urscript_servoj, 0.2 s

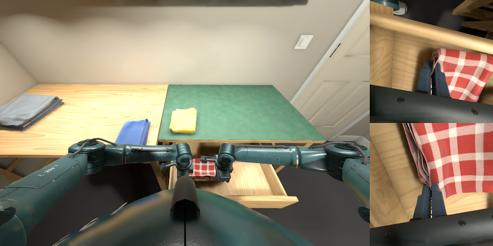R joints 58 40 -100 100 61 -67 -21, 356 -162 685, -6 0 -100, 100 -1 -6, 4. L joints 55 14 -97 86 60 -76 -12, 354 10 685, -7 1 -100, 100 -1 -7, 4. Torso joints 385. Base. Head 0 45. Camera 111 0 1315, 71 0 -71, 0 -100 0
servoj([1.0076, 0.6919, -1.7473, 1.7533, 1.0669, -1.1772, -0.3627]) # right
rq_move(245) # right
servoj([0.9656, 0.2442, -1.6931, 1.5090, 1.0484, -1.3240, -0.2152]) # left
rq_move(246) # left
set_torso([0.385])
set_base([0.000, 0.000, 0.0000])
set_head([0.0011, 0.7868])

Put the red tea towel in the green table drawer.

servoj([0.9913, 0.6945, -1.7540, 1.7615, 1.0484, -1.1696, -0.3485]) # right
rq_move(254) # right
servoj([0.9506, 0.2444, -1.7014, 1.5134, 1.0366, -1.3168, -0.2051]) # left
rq_move(255) # left
set_head([0.0022, 0.7861])
